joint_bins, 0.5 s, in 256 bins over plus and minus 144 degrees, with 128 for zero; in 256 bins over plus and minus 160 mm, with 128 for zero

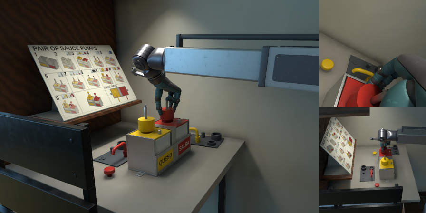R joints 11 93 257 -36 -100 99, 743 -249 169, 1 0 -100, -40 -91 0, 46, tips 13 14 122, 24 74 123, 7 75 123, -8 29 67, -17 30 58. Torso joints 705. Base. Camera 385 603 388, 40 -89 -22, -91 -41 -3

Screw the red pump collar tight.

129 128 155 131 119 142 84 129 128 128 128 128 128 128 128 128 128 128 126 128 129 127 128 128 128 128
